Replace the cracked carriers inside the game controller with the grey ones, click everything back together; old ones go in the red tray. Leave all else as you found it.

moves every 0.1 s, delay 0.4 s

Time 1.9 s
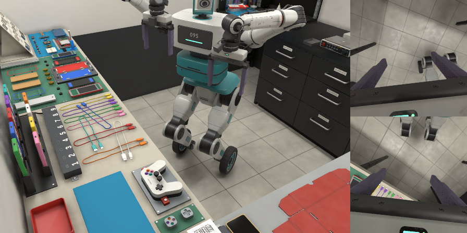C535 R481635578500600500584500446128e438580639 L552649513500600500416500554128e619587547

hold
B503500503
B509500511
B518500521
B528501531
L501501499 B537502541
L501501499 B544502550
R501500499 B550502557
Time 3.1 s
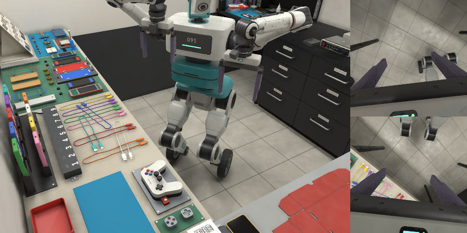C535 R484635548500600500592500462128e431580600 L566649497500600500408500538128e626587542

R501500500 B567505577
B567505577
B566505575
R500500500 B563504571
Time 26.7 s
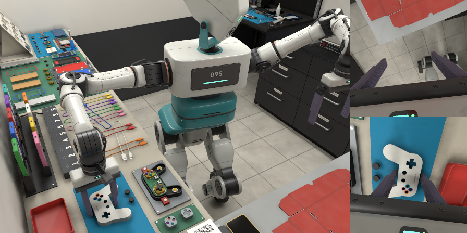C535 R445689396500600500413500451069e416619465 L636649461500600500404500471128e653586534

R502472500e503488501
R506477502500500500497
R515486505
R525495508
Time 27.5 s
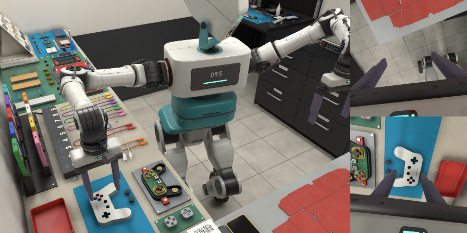C535 R452671398500600500413500451066e418613464 L636649461500600500404500471128e653586534

R548500516
R543500514501500499497
R533504510
R522509507500500500497
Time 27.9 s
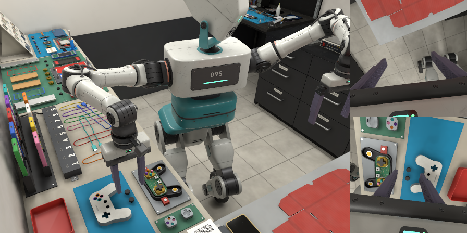C535 R473671404499600499413499451060e423609460 L636649461500600500404500471128e653586534

R511515504
R504519501500499499497
R501518500
R500513500500500500497
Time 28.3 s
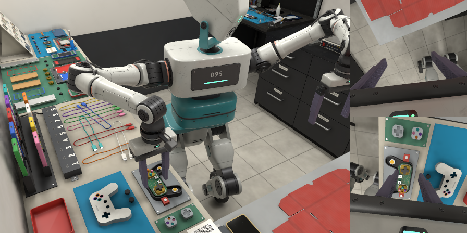C535 R488673409499600500413499451054e429607456 L636649461500600500404500471128e653587534

R500506500
R500501500500500500497
R500500500
R500500500500500500497
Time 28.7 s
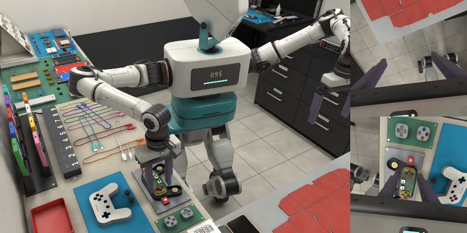C535 R489680410500600500413500451048e429609455 L636649461500600500404500471128e653587534

hold
R500500500500500500497
hold
R500500500500500500497
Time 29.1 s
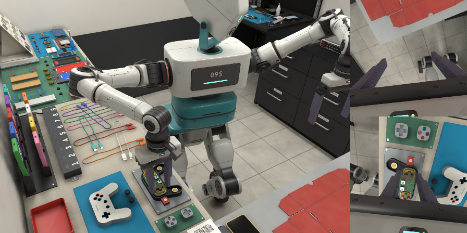C535 R489681410500600500413500451042e429609455 L636649461500600500404500471128e653587534

hold
R500500500500500500497
hold
R500500500500500500497
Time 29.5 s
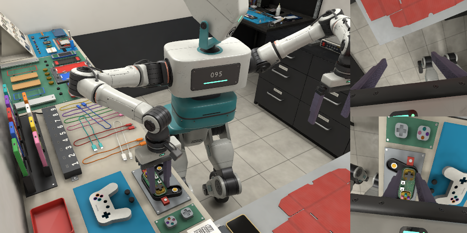C535 R489681410500600500413500451036e429609455 L636649461500600500404500471128e653587534

hold
R500500500500500500497
hold
R500500500500500500497
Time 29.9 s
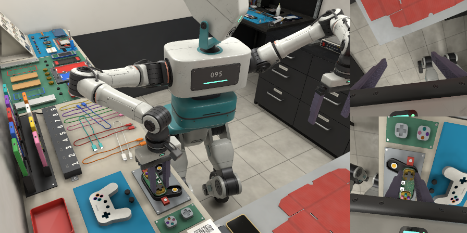C535 R489681410500600500413500451030e429609455 L636649461500600500404500471128e653587534

hold
R500500500500500500497
hold
hold
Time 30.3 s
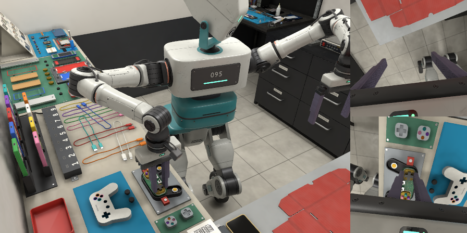C535 R489681410500600500413500451024e429609455 L636649461500600500404500471128e653587534

hold
R500491500
R500483500e501491503
R501479499
R504480496
R511486490
R519494483
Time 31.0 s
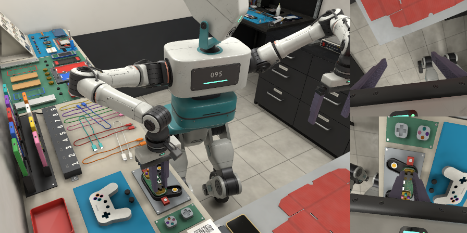C535 R489678410500600500413500451023e429608455 L636649461500600500404500471128e653587534

R527499475
R533500469
R533501470
R529503474
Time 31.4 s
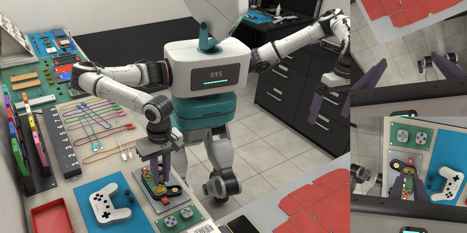C535 R493671406500600500413500451023e435604452 L636649461500600500404500471128e653587534

R519509482
R511515489
R504518495
R501518499
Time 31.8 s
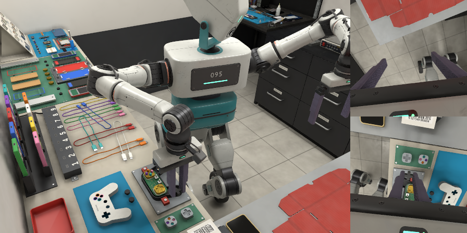C535 R506671394500600501413500451023e453604443 L636649461500600500404500471128e653587534

R500511500
R500504500e499498501
hold
hold
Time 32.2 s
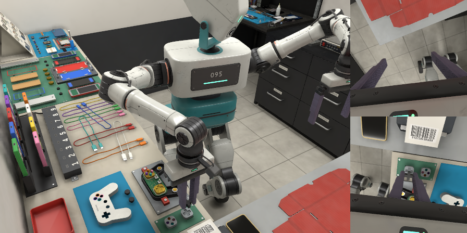C535 R511677390499600500413500451023e456608441 L636649461500600500404500471128e653587534

R500501500
hold
hold
hold
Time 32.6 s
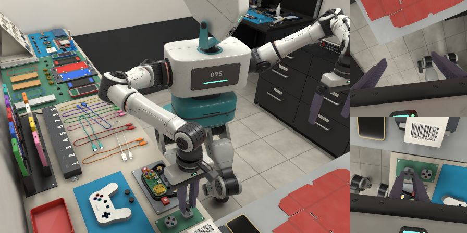C535 R511679390500600500413500451023e456607441 L636649461500600500404500471128e653586534

R500505499
R499511499
R499511499
R500507500
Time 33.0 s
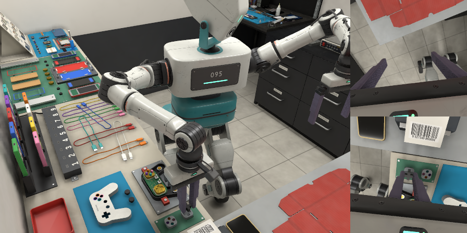C535 R511680390500600500413500451023e456607441 L636649461500600500404500471128e653586534

R500505500
R500505500
hold
hold
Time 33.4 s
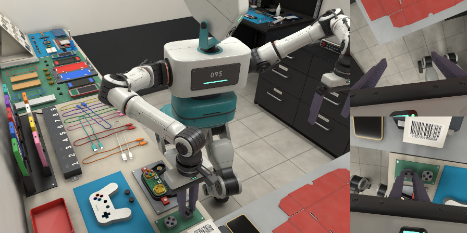C535 R510684390500600500413500451023e456609441 L636649461500600500404500471128e653586534

R500500500500500500507
hold
hold
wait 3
R500499500
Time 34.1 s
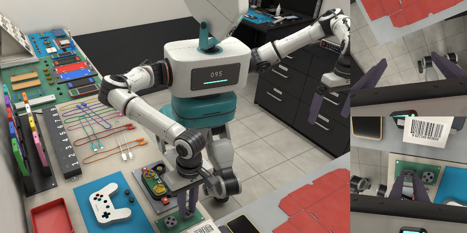C535 R510685390500600500413500451023e456609441 L636649461500600500404500471128e653586534

R500492500
R500483500
R500475500
R499472501500500500512
R495479505
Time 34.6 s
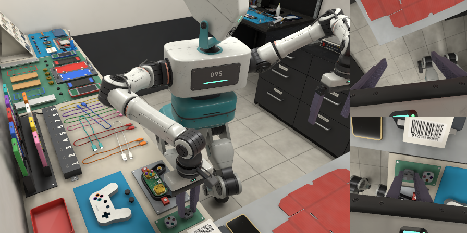C535 R510684390500600500413500451030e456609441 L636649461500600500404500471128e653586534

R489488511
R479495520
R470499527
R466501531e459499521
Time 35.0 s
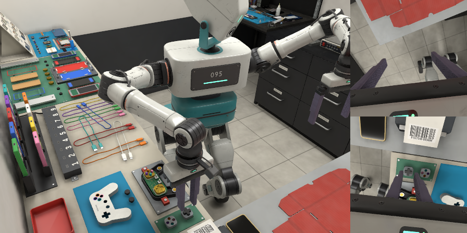C535 R510674390500600499413500451030e455605442 L636649461500600500404500471128e653586534

R467501531
R474504525
R482509517
R491516509
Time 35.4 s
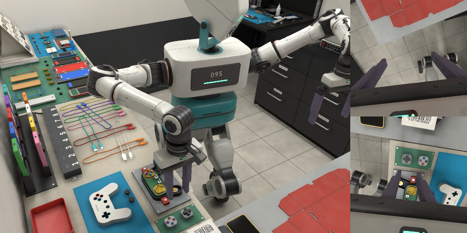C535 R500672400500600499413500451042e439604450 L636649461500600500404500471128e653586534

R496522503
R499521500
R500514499
R500506500
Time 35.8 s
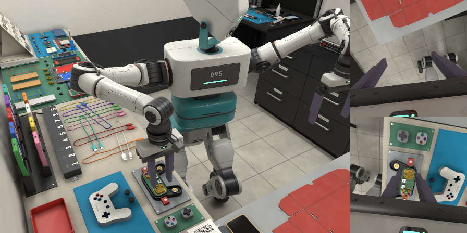C535 R490674409500600499413500451042e429607455 L636649461500600500404500471128e653586534

hold
hold
R500500500500500500496
hold
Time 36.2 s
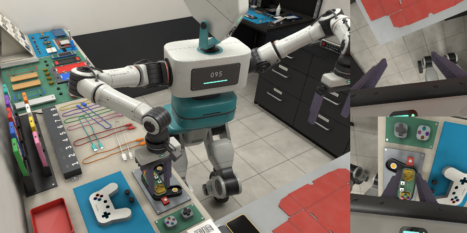C535 R489682409500600500413500451042e429609455 L636649461500600500404500471128e653586534

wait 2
R501500500500500500496
hold
R500500500500500500496
hold
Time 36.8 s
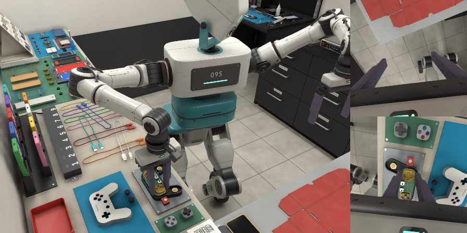C535 R489682410500600500413500451038e429610455 L636649461500600500404500471128e653586534

R500500500500500500496
hold
R500500500500500500496
hold
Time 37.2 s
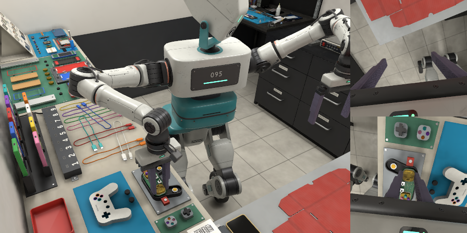C535 R489682410500600500413500451031e429610455 L636649461500600500404500471128e653586534

hold
R500491500
R500481500
R499476500
R496476499
R489483496e498493505
R480492492500500501500
R469497487499500502500
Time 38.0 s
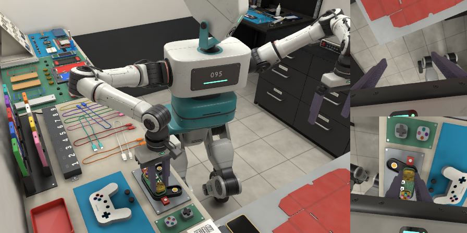C535 R489678410500600500413500451031e429608455 L636649461500600500404500471128e653586534

R459500483498500503500
R453500481498500504500
R451500481498500504500
R451500481498500504500
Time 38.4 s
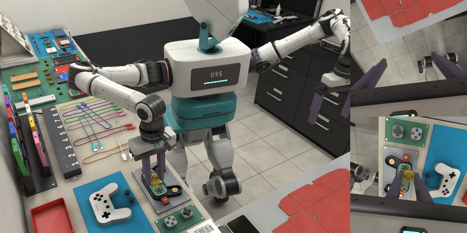C535 R482670407499600499413499450031e426607458 L636649461500600500404500471128e653587534

R451500480498500504500e492503508
R452500480498500504500e494501507
R452500480497500504500
R451500480498500504500
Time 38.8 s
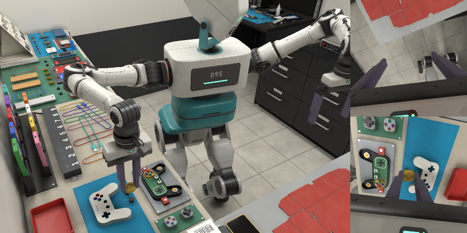C535 R462670399495600497413494451031e421611462 L636649461500600500404500471128e653587534

R451500480498500504500
R454500481497500504500
R457500483498500504500
R466503486498500503500
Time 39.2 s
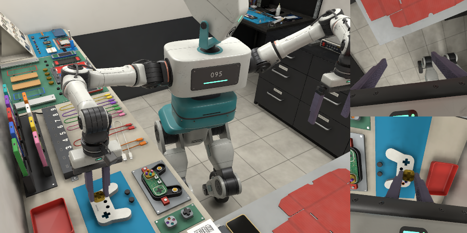C535 R440671390489599494414488451031e419612463 L636649461500600500404500471128e653586534

R477507490
R487512494
R495514497
R499510499
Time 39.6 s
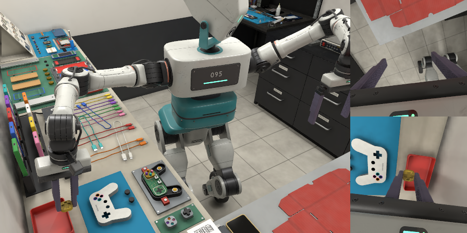C535 R420671382485598492414483451031e420614461 L636649461500600500404500471128e653586534

hold
hold
hold
R499508501
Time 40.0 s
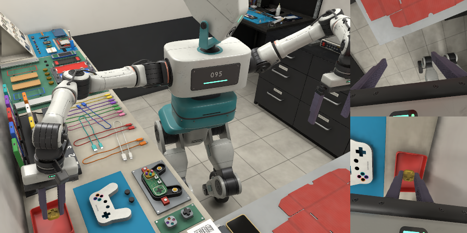C535 R415676380484598491415481451031e420615461 L636649461500600500404500471128e653586534

R496516501
R495521499
R496521498
R497516498
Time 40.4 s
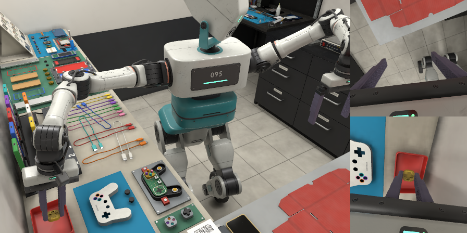C535 R415677380484598490415481451031e420616461 L636649461500600500404500471128e653586534

R498510499
hold
R500501500500500501510
R500500500500500501507
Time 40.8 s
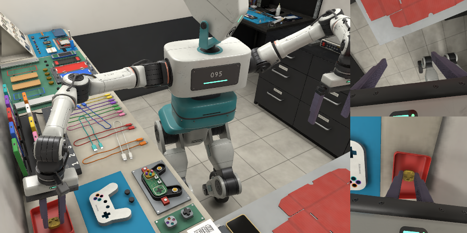C535 R413686380484598491415481451031e419619461 L636649461500600500404500471128e653586534

hold
hold
hold
hold
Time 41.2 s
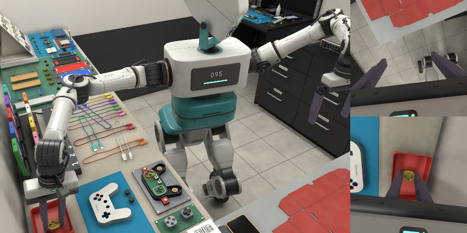C535 R413687379483598491415480451041e419619461 L636649461500600500404500471128e653586534

R502491501
R503482502
R504477502
R504477502
R503477501
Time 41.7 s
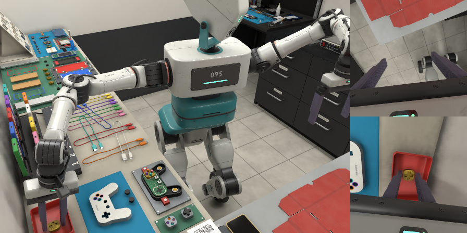C535 R413687380483598491415481451038e419619461 L636649461500600500404500471128e653586534

R503479501
R509485501500500499500
R518491502501500499504
R531496503501500499500
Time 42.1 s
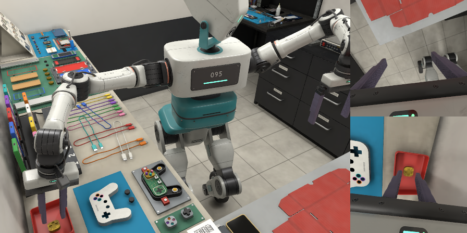C535 R415677380483598490415481451038e419616461 L636649461500600500404500471128e653586534

R543499504501500498500
R549500505502500497500
R551501505502500497500
R553501505502500497500
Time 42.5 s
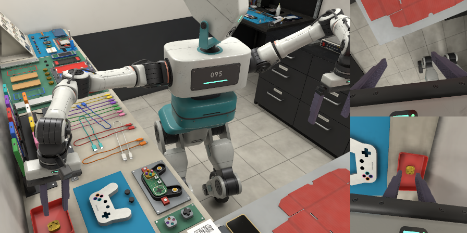C535 R421671381484598491415482451038e421614461 L636649461500600500404500471128e653586534

R553500505502500497500e515493489
R553500505501500497500e517491488
R552500505501500497500e518492488
R552500505502500496500e520494487
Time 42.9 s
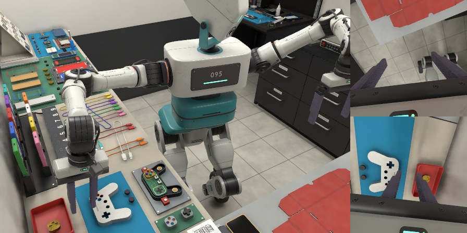C535 R442671383488599493414486451042e425612457 L636649461500600500404500471128e653586534

R552500505502500496500
R552501505502500497500
R553500505501500497500
R553500505501500497500
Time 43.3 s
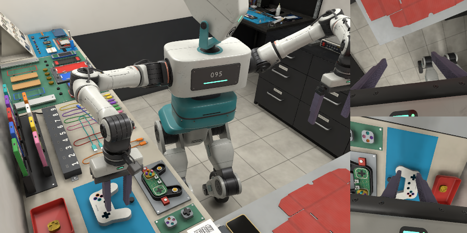C535 R466671385491600495414490451042e433609451 L636649461500600500404500471128e653586534

R551500505501500497500
R545501504502500497500
R537503503501500497500e522497493
R526509502
